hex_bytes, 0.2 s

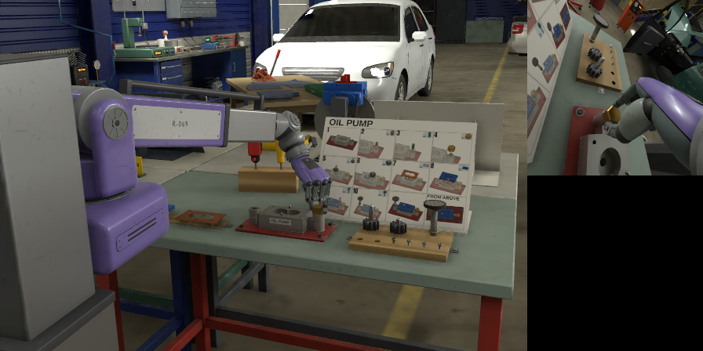R 129 490 1455, 0 100 0, 62 0 -79, 10, tips 13 26 122, 15 70 123, 7 33 70, -8 28 64, -18 31 56. Base. Camera 563, -1 27 96, 100 3 0

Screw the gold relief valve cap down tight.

80C7FC80B7F780755BE297FB7E98057FE80C8018008008008127FF80180E7FF7FC800800800
